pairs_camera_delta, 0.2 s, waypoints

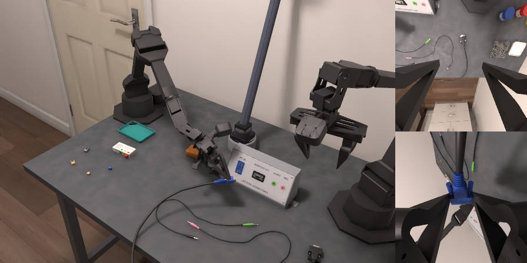R 87 133 1099, 64 71 -30, 3 36 93, 33. L 275 62 838, 6 85 52, 79 28 -55, 66. Camera 844, 0 -82 -57

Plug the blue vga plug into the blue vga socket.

R: position x=+2 y=-3 z=+2 rotation rx=-4.7 ry=-6.3 rz=-1.7 grip=-10 | L: position x=+0 y=+0 z=+0
